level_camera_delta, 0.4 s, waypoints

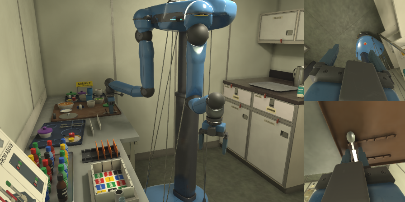R -317 546 1702, 0 100 0, -32 0 95, 26. L 269 485 956, 0 100 0, -88 0 47, 94. Base. Camera 1445, 0 26 96, 100 1 0

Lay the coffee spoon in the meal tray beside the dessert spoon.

R500500500500500500482 L500500500 B500500500
